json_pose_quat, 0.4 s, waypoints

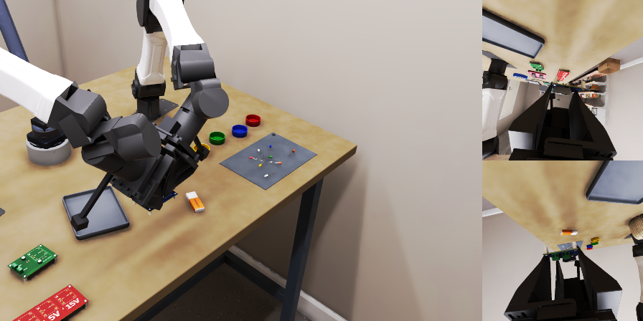R 392 -91 957, 11 70 -71, -99 15 0, 49. L 391 -55 968, -9 -79 -61, 99 -12 1, 41. Camera 912 -682 1600, -40 72 -57, 85 52 7
{"right": {"position": [0.392, -0.091, 0.957], "rotation": [0.292, -0.602, 0.701, 0.247], "gripper": 0.049}, "left": {"position": [0.391, -0.055, 0.968], "rotation": [0.296, 0.671, 0.594, -0.330], "gripper": 0.041}}

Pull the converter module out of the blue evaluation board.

{"right": {"position": [0.392, -0.092, 0.957], "rotation": [0.290, -0.602, 0.703, 0.244], "gripper": 0.039}, "left": {"position": [0.389, -0.055, 0.968], "rotation": [0.292, 0.672, 0.595, -0.331], "gripper": 0.014}}
